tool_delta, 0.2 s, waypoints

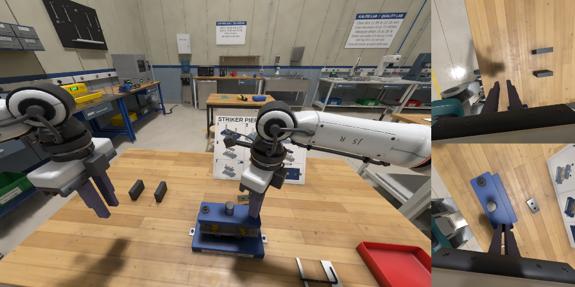R 106 355 245, 0 100 0, 61 0 79, 8. L -270 322 229, 0 100 0, 9 0 100, 20. Base. Camera 500, 0 51 86, 100 0 0

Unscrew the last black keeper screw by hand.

R500500500500500505515 B500500500
